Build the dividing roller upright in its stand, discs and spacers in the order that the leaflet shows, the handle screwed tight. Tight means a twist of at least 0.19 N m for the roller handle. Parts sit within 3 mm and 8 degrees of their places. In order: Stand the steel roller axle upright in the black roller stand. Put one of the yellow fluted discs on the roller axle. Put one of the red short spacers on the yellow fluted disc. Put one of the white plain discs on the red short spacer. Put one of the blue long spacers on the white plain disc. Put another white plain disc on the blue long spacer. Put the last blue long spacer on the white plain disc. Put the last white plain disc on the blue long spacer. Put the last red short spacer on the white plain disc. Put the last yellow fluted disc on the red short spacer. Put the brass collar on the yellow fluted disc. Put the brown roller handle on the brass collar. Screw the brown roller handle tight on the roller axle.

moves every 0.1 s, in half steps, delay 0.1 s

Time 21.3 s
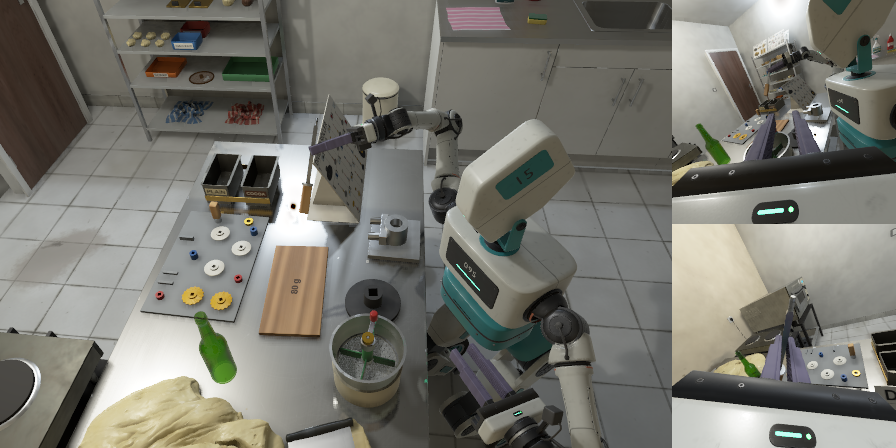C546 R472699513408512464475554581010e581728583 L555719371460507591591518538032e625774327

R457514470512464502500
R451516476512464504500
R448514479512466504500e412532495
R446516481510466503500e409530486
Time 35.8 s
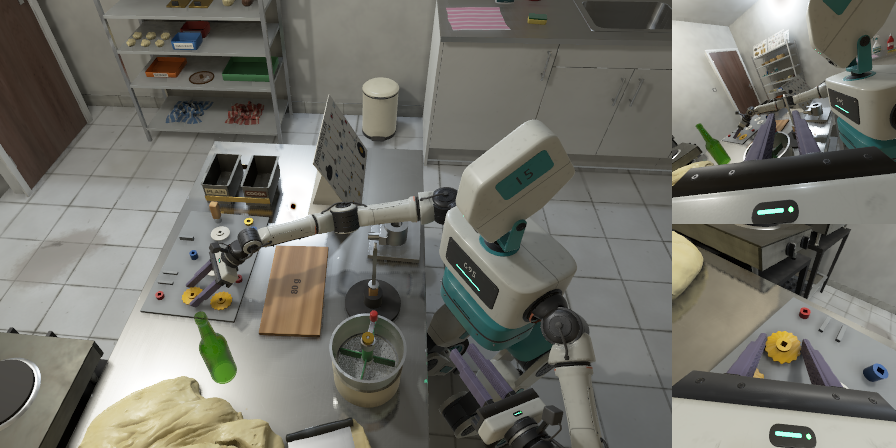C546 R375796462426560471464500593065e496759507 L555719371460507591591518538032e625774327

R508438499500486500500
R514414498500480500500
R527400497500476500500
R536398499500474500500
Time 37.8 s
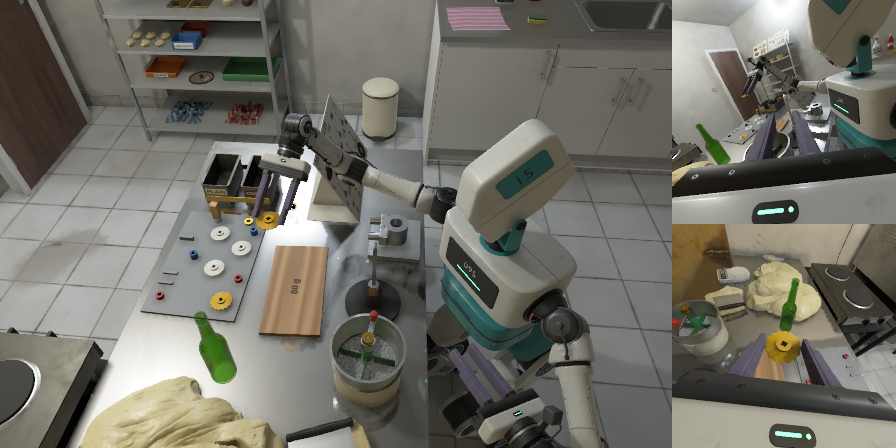C546 R448719468471560426407499536065e503740542 L555719371460507591591518538032e625774327

R617490499498462498500
R615498497500462498500
R613506496500460498500
R609512496501460496500
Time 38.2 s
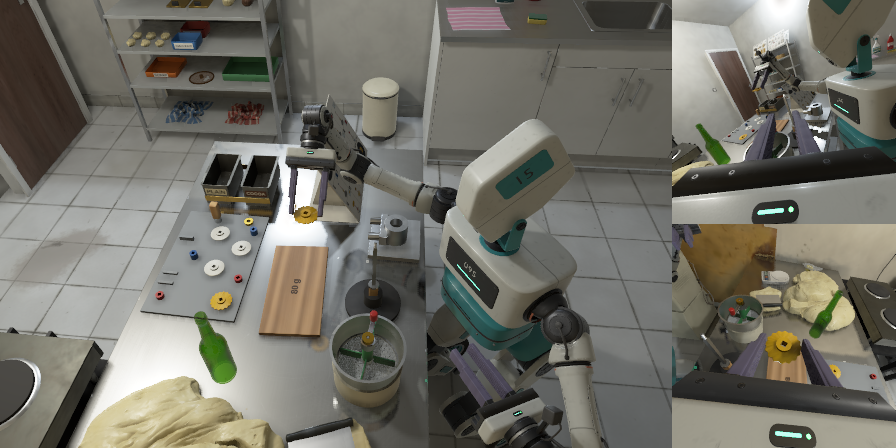C546 R473717468492560420400499510065e505742546 L555719371460507591591518538032e625774327

R605518495501460496500
R602522493500460498500
R594526494500462498500
R581526494500466498500
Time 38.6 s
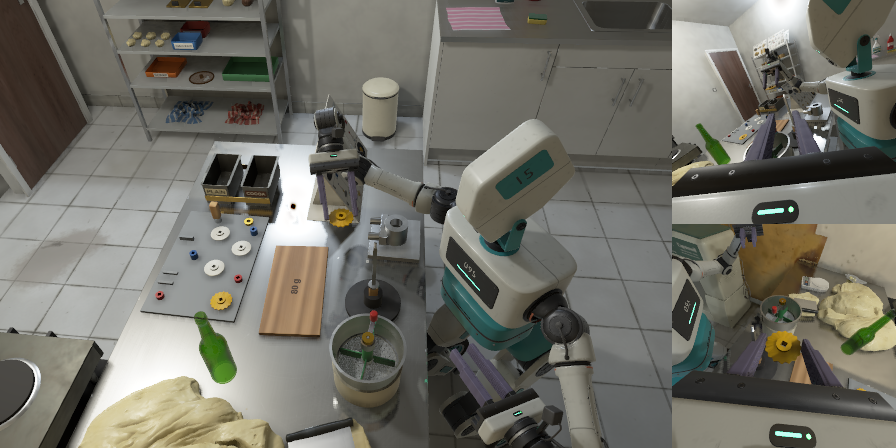C546 R496720468515560422402499480065e506746549 L555719371460507591591518538032e625774327

R557520495500476498500
R533512496500484498500
R516506498
R508504499500496498500
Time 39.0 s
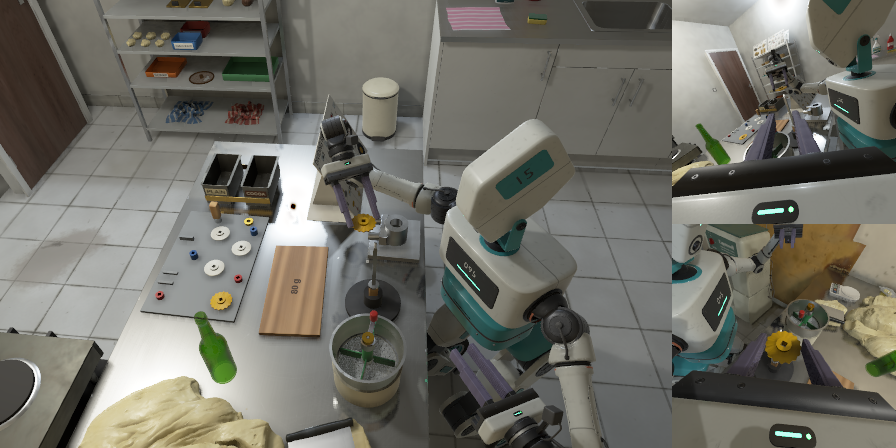C546 R509724467530560426407499462065e506749549 L555719371460507591591518538032e625774327

hold
hold
R500500498
hold
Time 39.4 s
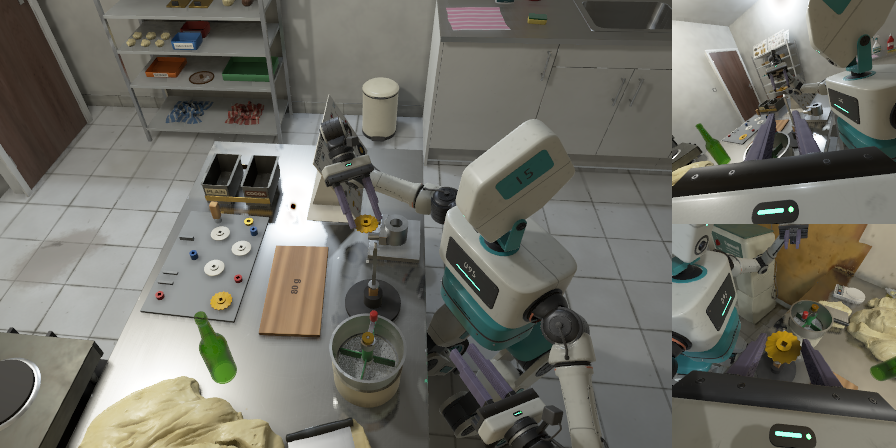C546 R511725467532560427408500460065e506750549 L555719371460507591591518538032e625774327

R500500500
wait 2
R506500487
R514500472
R522500452
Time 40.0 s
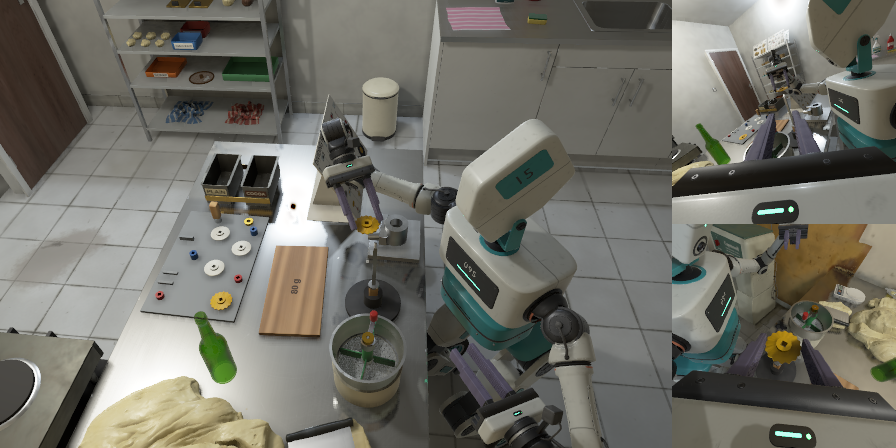C546 R511725465532560427408500461065e506750548 L555719371460507591591518538032e625774327

R526500443
R520504454
R512510473
R503514490498500500500
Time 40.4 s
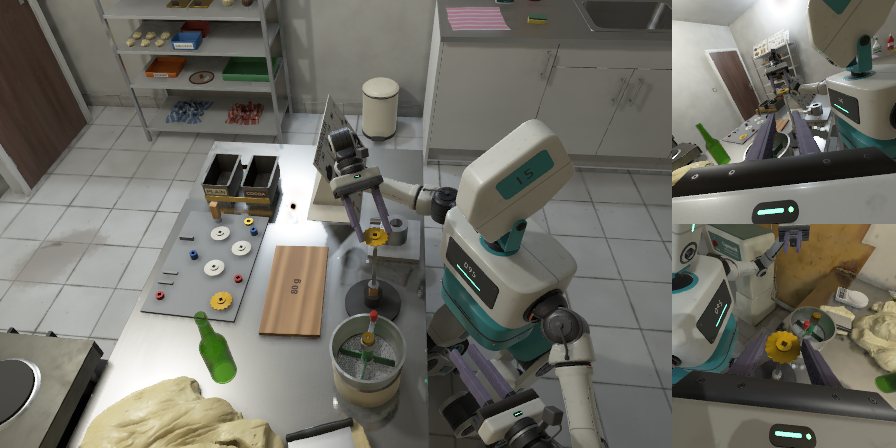C546 R516726455532561427408500460065e503749543 L555719371460507591591518538032e625774327

R500516498
R500516500
R500514500
R500508500
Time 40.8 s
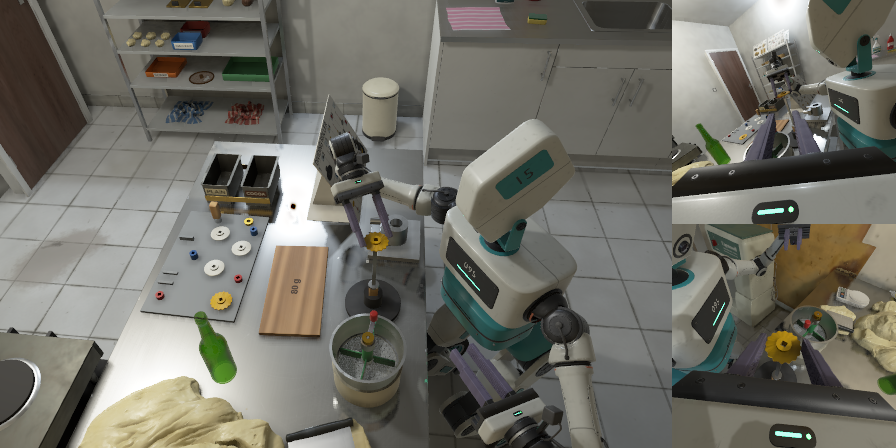C546 R517729454532560426408500460065e504751544 L555719371460507591591518538032e625774327

hold
hold
R500512500
R500526500
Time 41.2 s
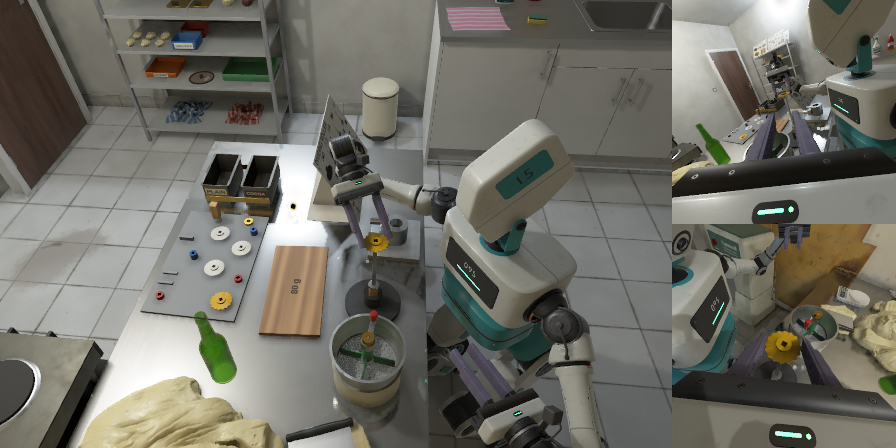C546 R517730454532560426408500460065e504752544 L555719371460507591591518538032e625774327

R500548502
R500568502
R500584500
R500592500
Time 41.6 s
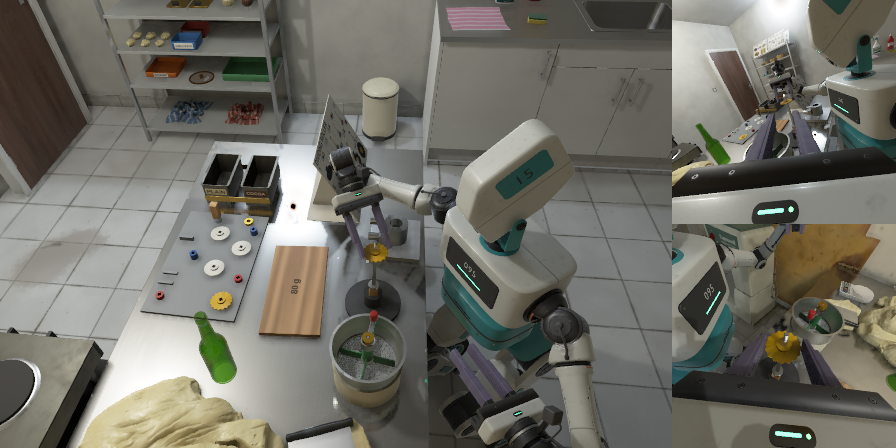C546 R516742454532560426408500460065e508757550 L555719371460507591591518538032e625774327

R500594500
R500594500
R500588502e545508544
R500576502e538500537
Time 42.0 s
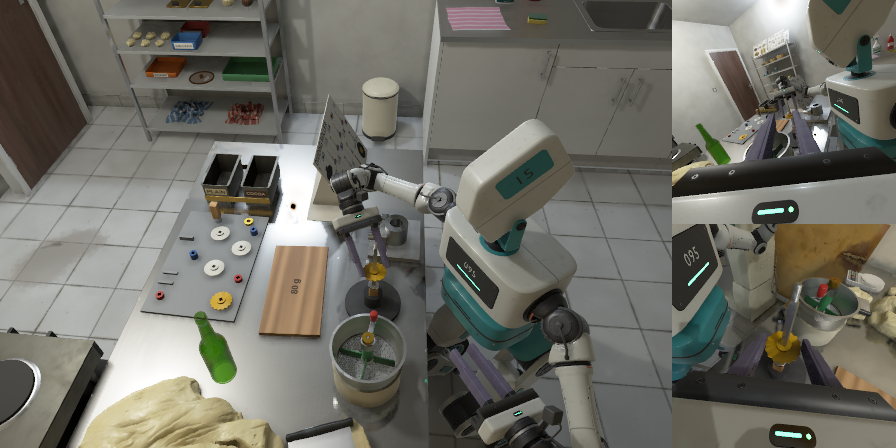C546 R517763454532560426408500460065e517764560 L555719371460507591591518538032e625774327

R500554500
R500534500500500500514
hold
R500504500
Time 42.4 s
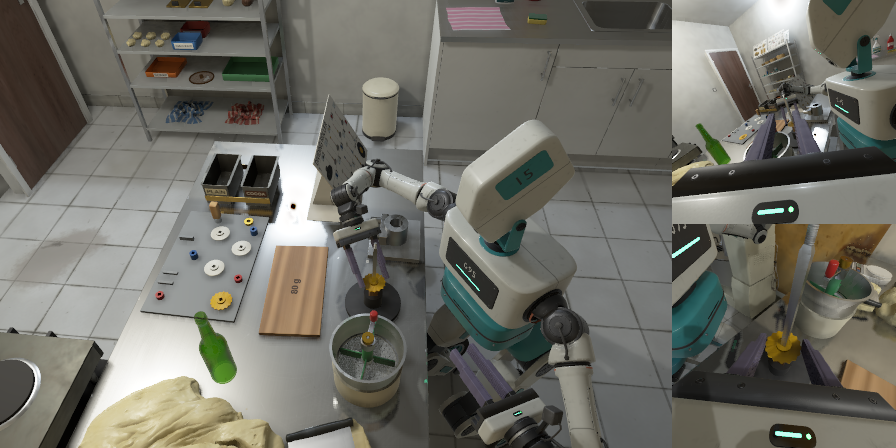C546 R516773454532559426408500460065e523764566 L555719371460507591591518538032e625774327

hold
hold
hold
hold
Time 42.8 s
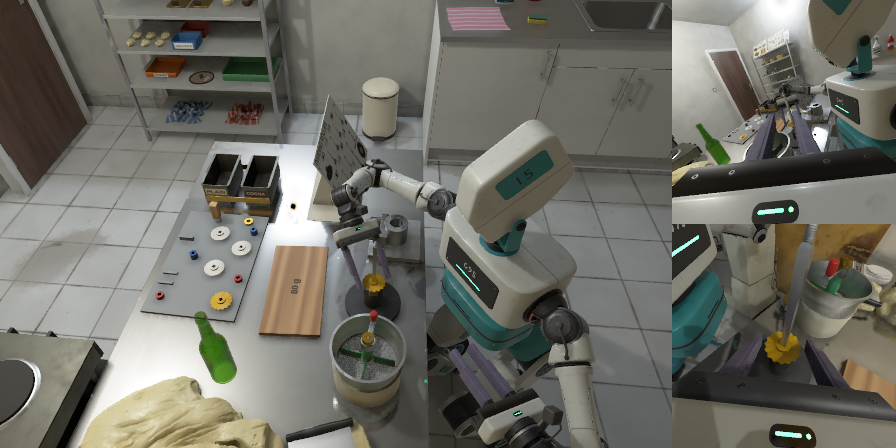C546 R516773454532560426408500460079e523764566 L555719371460507591591518538032e625774327

hold
R497486508
R492470515500502500500
R481448524502506500500
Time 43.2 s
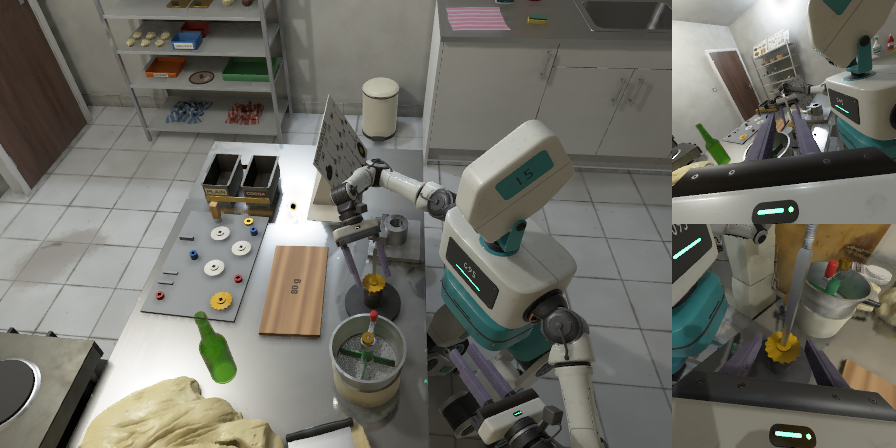C546 R516771455532560426408500460079e523764566 L555719371460507591591518538032e625774327

R468428532502512500500
R453418536500522498500
R443416537500530498464
R437424532502536498500
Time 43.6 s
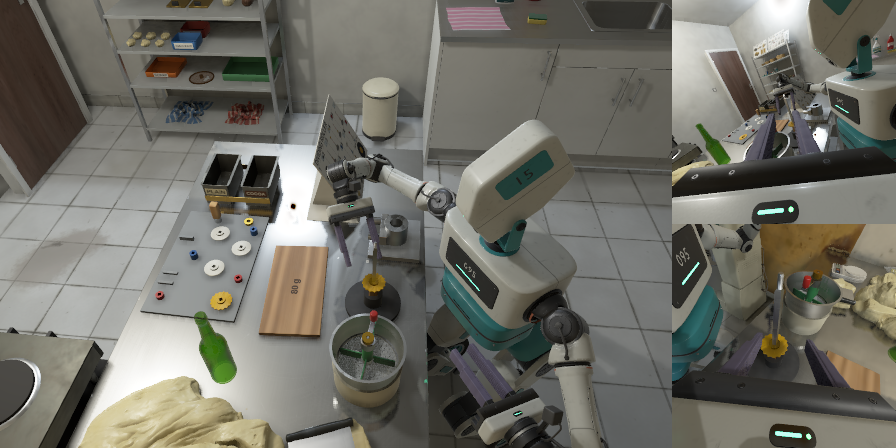C546 R507755462522560423404501473079e522759567 L555719371460507591591518538032e625774327

R434436526502538496500
R435446520502538496500
R437452518502538498500
R437456518502538498500
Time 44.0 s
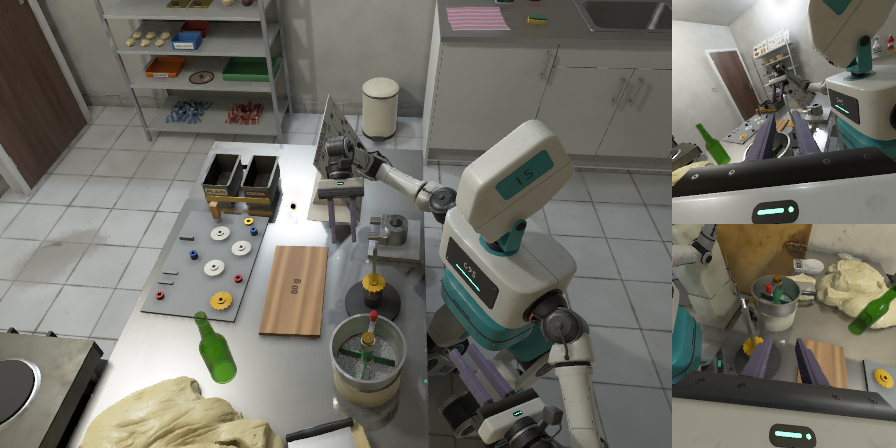C546 R493742468502562421400503501043e520755565 L555719371460507591591518538032e625774327

R439460516500538498500
R439464516502538498500
R439466516502538498500
R440468514502540498500
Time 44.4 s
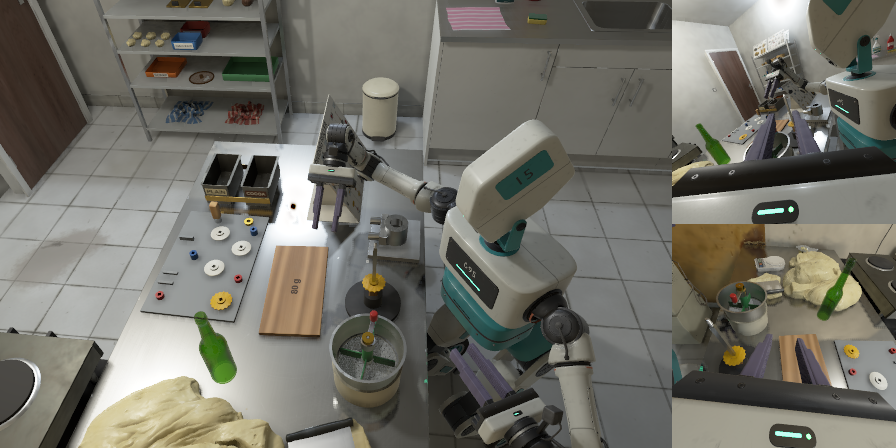C546 R480733471481563425404505529043e515752561 L555719371460507591591518538032e625774327

R442470515502540498500
R444474513502538500500
R442480513502538500500
R442486513502538498500
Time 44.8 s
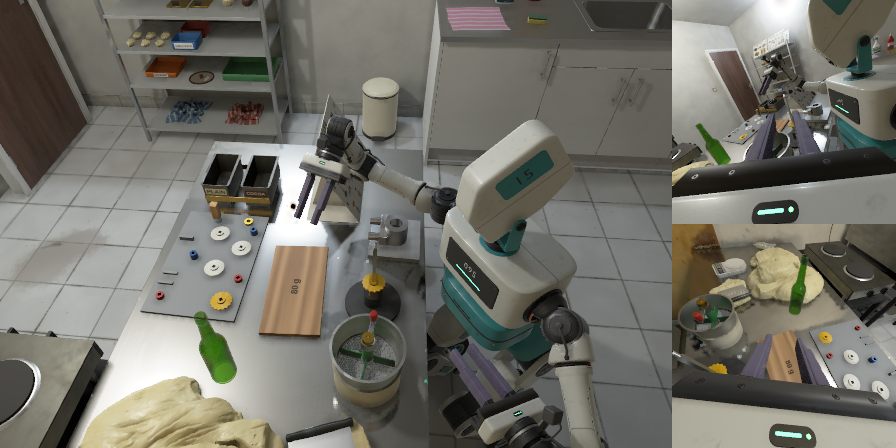C546 R467727474461565435417505555043e511747555 L555719371460507591591518538032e625774327

R444490513500538498500
R446496511502540498500
R446502511502540498500
R446510509502538498500
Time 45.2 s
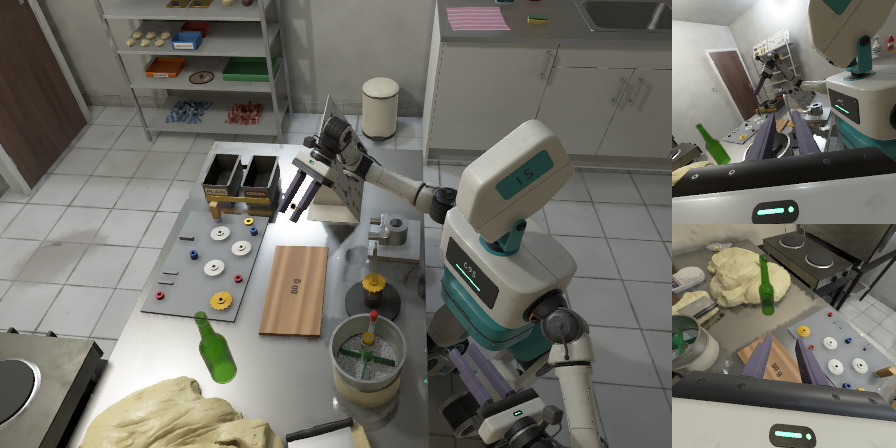C546 R455725476445567450437506577043e507743550 L555719371460507591591518538032e625774327

R446516509502538498500
R448522509502538498500
R451530508502538498500
R451538506502538498500
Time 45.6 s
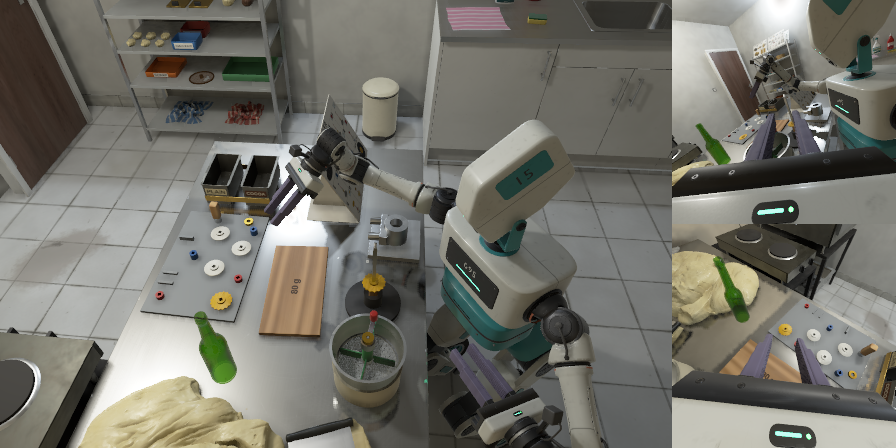C546 R443729478434568469462506592043e504742544 L555719371460507591591518538032e625774327

R451546504502538498500
R451554504502538500500
R453560502502538500500
R454568500502538498500
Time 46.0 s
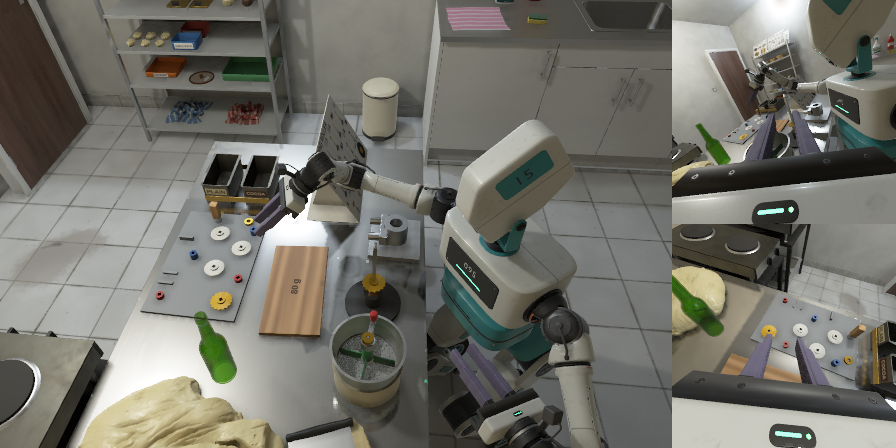C546 R432740479429570490490504599043e501743538 L555719371460507591591518538032e625774327

R456576498502538496500
R458586497502538496500e487516462
R458592497502538498500e487510460
R460598495502536498500e489510458
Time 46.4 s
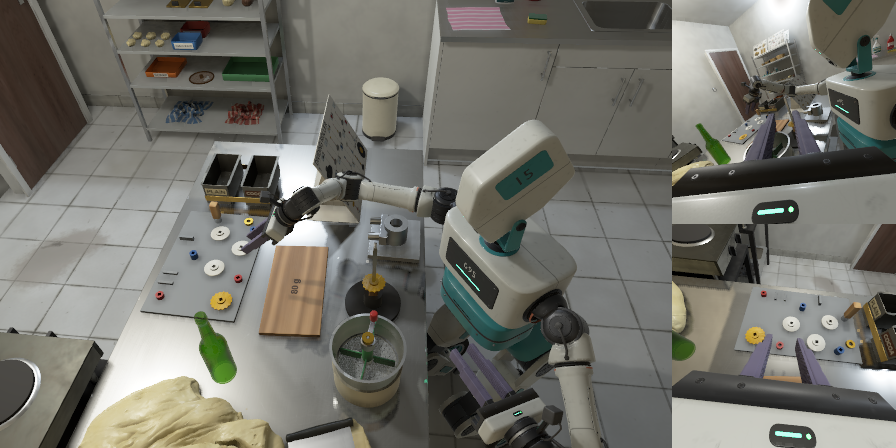C546 R422758478431572512519502598043e498747530 L555719371460507591591518538032e625774327

R463600491502534498500e491512457
R467596492502530500500e490516452
R473588490502526500500e492512453
R483564494500518498500e495506463
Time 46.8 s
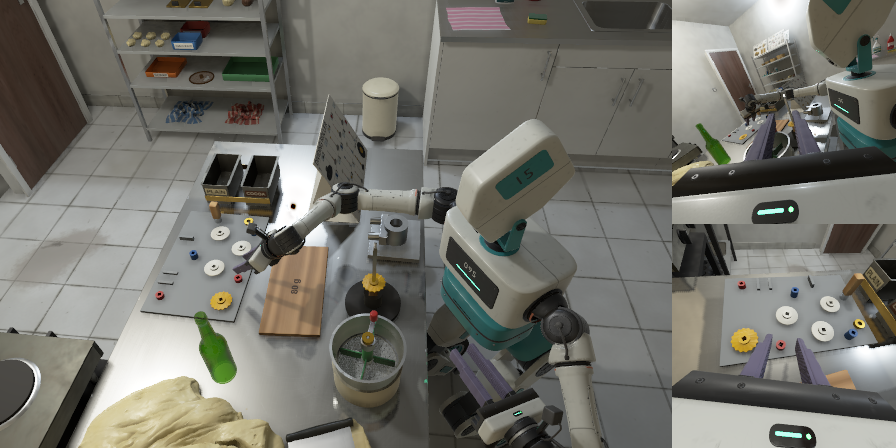C546 R415779477437572530543500590043e496749519 L555719371460507591591518538032e625774327

R490536497500510500500
R494518497500504500500
R496510498
R498502498498500500500
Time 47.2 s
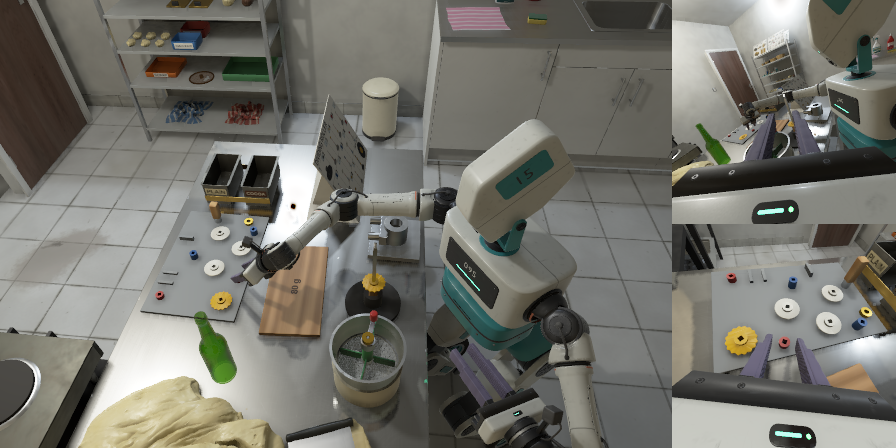C546 R412787476440572535550500587043e495751513 L555719371460507591591518538032e625774327

R500500500
hold
hold
hold
R498508504
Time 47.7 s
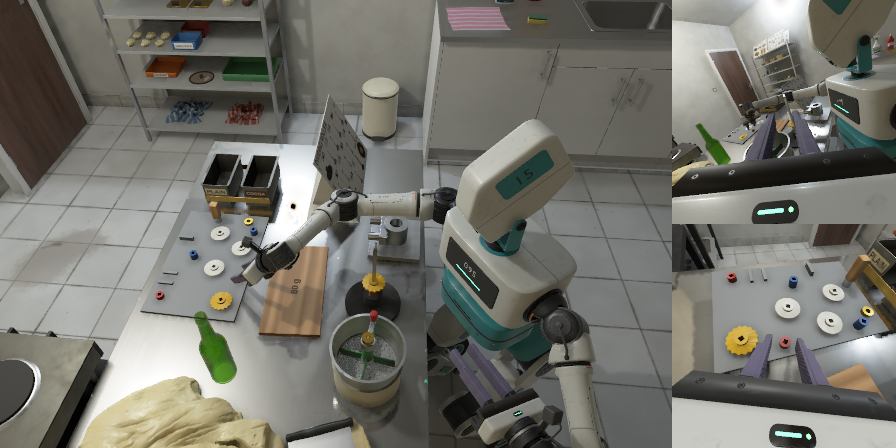C546 R412787476440572534550500587043e495751513 L555719371460507591591518538032e625774327

R493518507
R486530512500502500500
R482538516
R484534514
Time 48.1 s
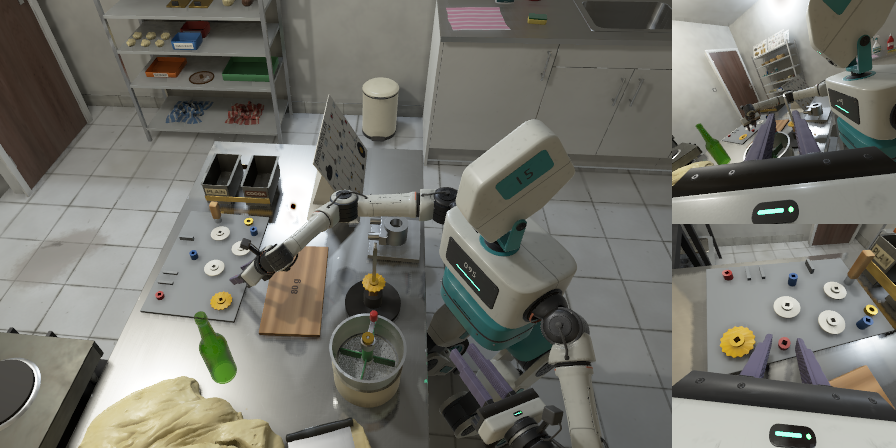C546 R410792478440572535551500586043e495753514 L555719371460507591591518538032e625774327

R489522511
R494510503
hold
hold
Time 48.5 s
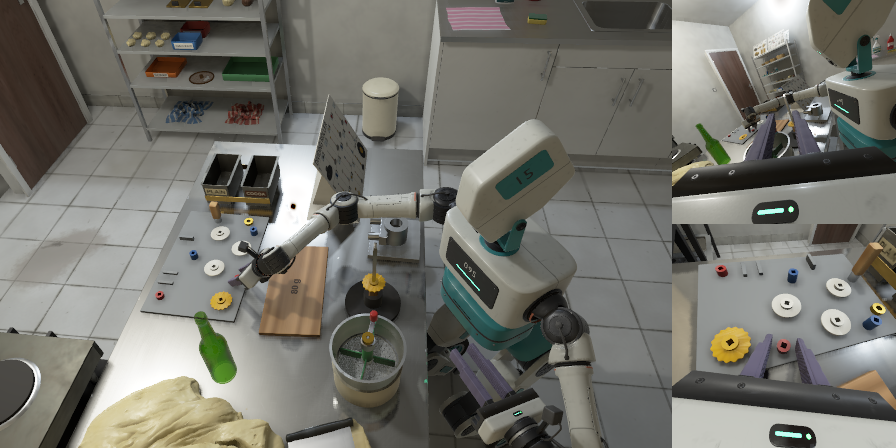C546 R408796480440572535551500586043e495755514 L555719371460507591591518538032e625774327

R502500500500500500460
R502500500500500500460
R500500500500500500460
R500500500500500500464
hold
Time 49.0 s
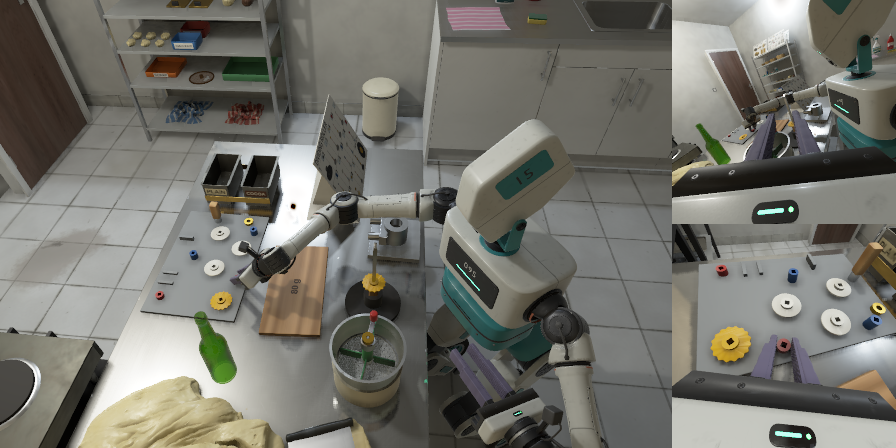C546 R408796480440572535551500586024e495755514 L555719371460507591591518538032e625774327

hold
R500498500
R498486500500496500500
R498468498500490500500
R501442496500480500500
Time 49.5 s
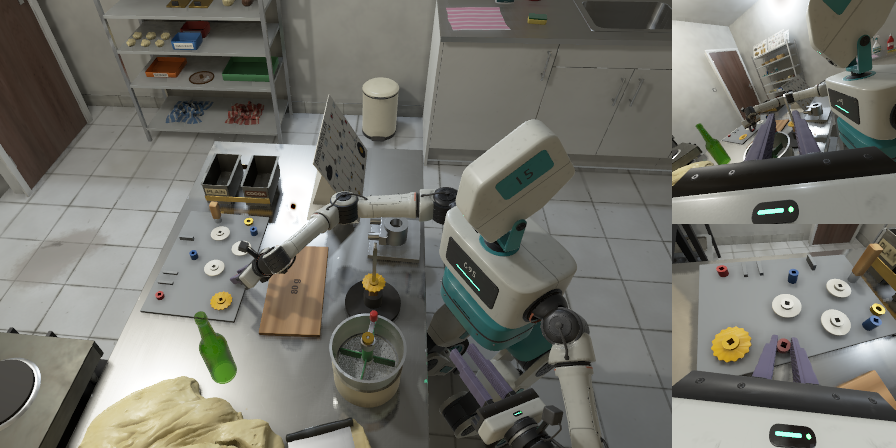C546 R408795479440572534550500587024e495754514 L555719371460507591591518538032e625774327

R502420496500470500500
R505408495500464500500
R507408493500462500500
R513410492500462500500
